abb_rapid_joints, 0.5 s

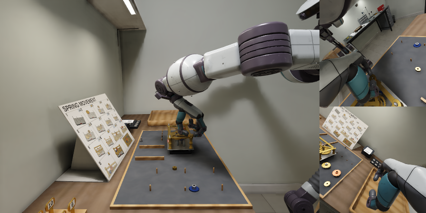R joints 142 88 -111 118 -105 59 -151, 638 -471 211, 0 0 -100, 100 9 0, 18, tips 24 31 133, 26 85 135, 9 54 93. L joints 119 19 -104 79 116 -107 -142, 685 38 88, -1 -1 -100, 92 -39 0, 7, tips 27 -40 132, 26 -79 134, 9 -56 79. Torso joints 428. Base. Camera 794 851 357, 3 -99 -16, -100 -2 -3
T_ROB_R: MoveAbsJ [142.1,88.1,-111.3,117.9,-105.0,58.8,-151.2], vmax, fine, tool0;
T_ROB_R: g_MoveTo 18.1;
T_ROB_R: Set_thumb [23.8,31.0,133.2];
T_ROB_R: Set_index [25.5,85.0,135.0];
T_ROB_R: Set_middle [8.9,53.9,92.6];
T_ROB_L: MoveAbsJ [119.0,18.6,-103.7,79.2,116.2,-106.5,-142.3], vmax, fine, tool0;
T_ROB_L: g_MoveTo 7.2;
T_ROB_L: Set_thumb [27.0,-39.8,132.4];
T_ROB_L: Set_index [26.2,-78.9,134.1];
T_ROB_L: Set_middle [9.0,-55.8,79.1];
Set_torso [427.7];
Set_base [0.0,0.0,0.0];

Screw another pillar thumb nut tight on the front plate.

T_ROB_R: g_MoveTo 18.6;
T_ROB_R: Set_thumb [23.9,30.8,133.3];
T_ROB_R: Set_index [24.7,85.6,135.0];
T_ROB_R: Set_middle [8.9,54.1,92.2];
T_ROB_L: MoveAbsJ [118.9,18.7,-103.8,79.4,115.8,-106.6,-142.7], vmax, fine, tool0;
T_ROB_L: g_MoveTo 12.1;
T_ROB_L: Set_thumb [26.9,-35.9,132.6];
T_ROB_L: Set_index [25.1,-83.4,134.3];
T_ROB_L: Set_middle [9.0,-55.3,79.8];
Set_base [0.0,0.1,0.0];
